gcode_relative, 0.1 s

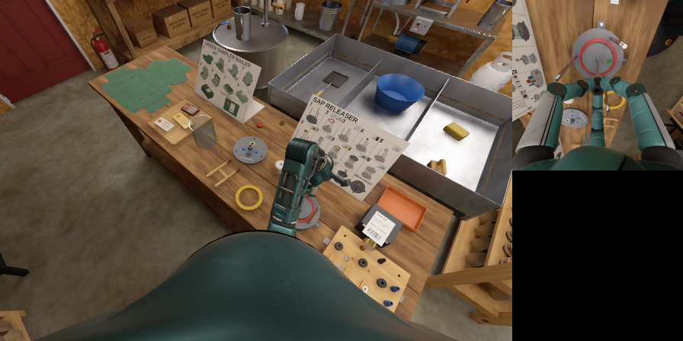R 449 -170 219, 0 -2 -100, -44 90 -2, 13, tips 0 -14 152, 11 7 152, -15 9 152. Base. Head 1 57. Camera 100 2 862, 54 1 -84, 3 -100 0

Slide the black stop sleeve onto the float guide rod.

G91 G1 X0.1 Y0.0 Z-6.8 A0.0 B0.0 C0.0 S0.0
M100 (index) 0.2 1.1 0.1
